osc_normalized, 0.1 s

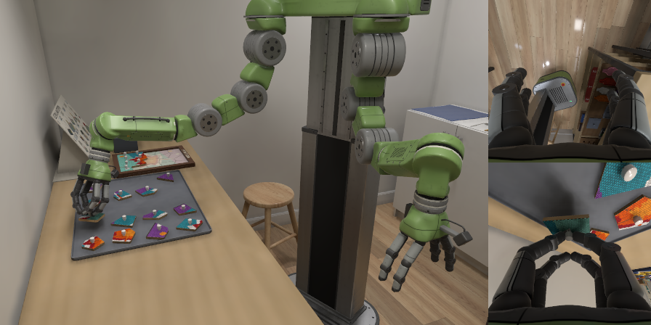R 688 -347 71, 47 17 -87, -35 94 0, 8, tips 18 -13 147, 18 11 146, -18 8 145, -18 -6 145. L 336 464 97, 0 0 -100, 93 -36 0, 126, tips 18 74 147, 18 -74 147, -18 -74 147, -18 74 147. Base. Camera 1050 674 601, -66 -66 -37, -71 71 -1

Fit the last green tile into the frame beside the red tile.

[-0.004, -0.003, 0.010, 0.000, 0.000, 0.000, 1.00, 0.000, 0.000, 0.000, 0.000, 0.000, 0.000, 0.000, 0.000, 0.000, 0.000, 0.000, 0.000, 0.000, 0.000, 0.000, 0.000, 0.000, 0.000, -1.00, 0.000, 0.000, 0.000, 0.000, 0.000, 0.000, 0.000, 0.000, 0.000, 0.000, 0.000, 0.000, 0.000, 0.000, 0.000]
